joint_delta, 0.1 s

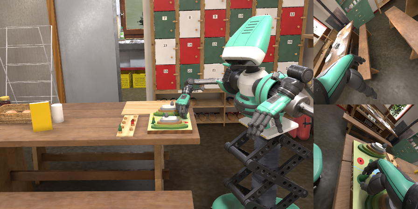R joints 126 133 -116 131 102 -65 -50, 315 -387 40, 3 3 -100, 71 70 4, 21, tips 14 28 124, 23 66 125, 6 63 124, -10 41 60, -22 40 54. L joints -27 71 85 105 88 -98 -4, 374 544 285, -1 0 -100, -100 0 1, 96, tips 15 12 123, 21 -106 124, 4 -106 125, -13 -107 122, -28 -104 102. Torso joints 153. Base. Camera 987 1407 693, -25 -92 -29, -96 27 -3

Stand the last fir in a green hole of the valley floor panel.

R498501528509513483513501t500500500i500500500m500503501r500498504l501499504 B500500500
